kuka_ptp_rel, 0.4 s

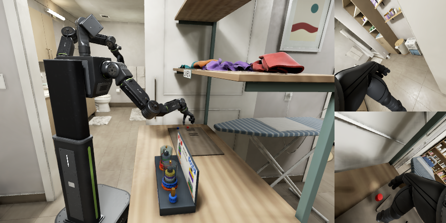R joints -3 41 19 83 22 -61 30, 437 -593 57, -1 -1 -100, 71 -70 0, 66, tips 12 0 105, 20 78 106, 5 79 105, -9 34 55, -18 33 50. L joints 146 23 -116 107 103 -68 77, 474 32 492, 0 0 -100, -100 0 0, 81, tips 13 10 103, 18 -89 104, 3 -90 105, -11 -90 102, -24 -88 86. Torso joints 803. Base. Camera -781 -802 493, 92 29 -27, 31 -95 2

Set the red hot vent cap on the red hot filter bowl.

R: PTP_REL {A1 0.89, A2 0.26, A3 -0.74, A4 -1.15, A5 1.07, A6 0.56, A7 -1.42}
R: GRIP(66.6)
